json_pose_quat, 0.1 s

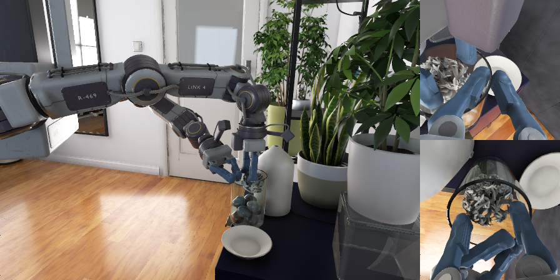R 535 -224 777, 0 0 -100, -9 -100 0, 42. L 494 -230 773, 31 -88 -36, -95 -29 -11, 2. Base. Camera 301 -777 1023, 23 94 -27, 97 -23 1
{"right": {"position": [0.535, -0.224, 0.777], "rotation": [0.000, -0.999, 0.044, 0.001], "gripper": 0.042}, "left": {"position": [0.494, -0.230, 0.773], "rotation": [0.300, 0.644, -0.514, 0.480], "gripper": 0.002}, "base": [0.000, 0.000, 0.000]}

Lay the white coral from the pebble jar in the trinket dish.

{"right": {"position": [0.536, -0.224, 0.807], "rotation": [0.000, -0.999, 0.044, 0.002], "gripper": 0.032}, "left": {"rotation": [0.299, 0.643, -0.515, 0.481], "gripper": 0.000}}
